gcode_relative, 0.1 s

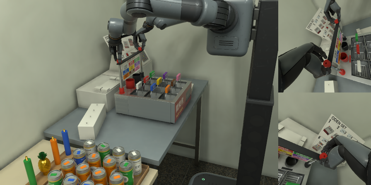R 592 -207 325, -2 0 -100, 97 -24 -1, 17, tips 16 28 123, 25 62 124, 6 61 124, -14 43 57. L 601 63 328, 0 1 -100, -61 79 1, 33, tips 19 -21 123, 26 -73 124, 6 -69 123, -13 -42 58. Base. Camera -79 1285 741, 39 -83 -40, -91 -40 -5

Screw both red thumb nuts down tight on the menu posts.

T1 G91 G1 X0.4 Y0.1 Z1.0 A0.0 B0.0 C-11.5 S2.6
T1 M100 (thumb) -3.6 -15.2 8.1
T1 M100 (index) 0.0 7.6 3.8
T1 M100 (middle) 0.0 5.5 3.5
T2 G91 G1 X0.0 Y0.0 Z0.0 A0.0 B0.0 C0.0 S39.0
T2 M100 (ring) 0.1 1.0 1.1
